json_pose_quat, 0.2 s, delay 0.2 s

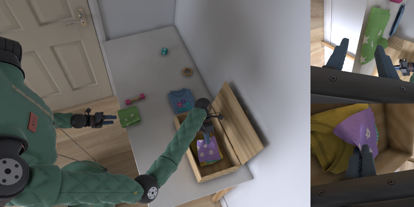R 863 -123 883, 0 -61 -80, 0 -80 61, 3. L 400 201 792, 88 0 -47, 47 0 88, 48. Base. Camera 451 -537 2155, 14 49 -86, 96 -29 -1
{"right": {"position": [0.863, -0.123, 0.883], "rotation": [0.319, 0.948, 0.000, 0.001], "gripper": 0.003}, "left": {"position": [0.400, 0.201, 0.792], "rotation": [0.363, 0.606, 0.606, 0.366], "gripper": 0.048}, "base": [0.000, 0.000, 0.000]}

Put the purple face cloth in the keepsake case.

{"right": {"position": [0.863, -0.111, 0.862], "rotation": [0.348, 0.937, 0.000, 0.002], "gripper": 0.005}, "left": {"position": [0.400, 0.201, 0.791], "rotation": [0.363, 0.606, 0.605, 0.367]}}
